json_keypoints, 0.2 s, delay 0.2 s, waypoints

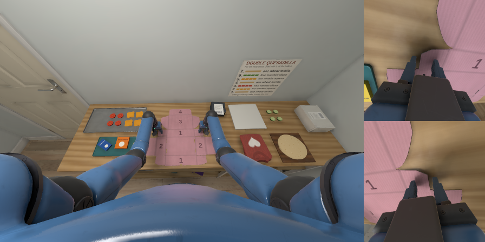R 569 -169 30, 0 14 -99, 2 -99 -14, 40. L 563 188 30, 0 -14 -99, 2 -99 14, 40. Base. Head 0 57. Camera 101 0 909, 54 0 -84, 0 -100 0
{"right": {"points": [569.3, -185.3, 148.5, 568.3, -139.0, 33.9, 569.4, -198.4, 25.5]}, "left": {"points": [562.5, 204.6, 148.3, 563.3, 158.0, 33.8, 562.2, 217.1, 25.3]}, "base": [0.0, 0.0, 0.000], "head": [-0.002, 0.996]}

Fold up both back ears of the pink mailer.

{"right": {"points": [568.9, -170.3, 135.4, 568.3, -124.2, 20.6, 569.4, -183.3, 12.4]}, "left": {"points": [562.8, 189.6, 135.2, 563.6, 142.8, 20.7, 562.5, 202.2, 12.1]}, "base": [-0.2, -0.3, 0.000], "head": [-0.012, 0.996]}
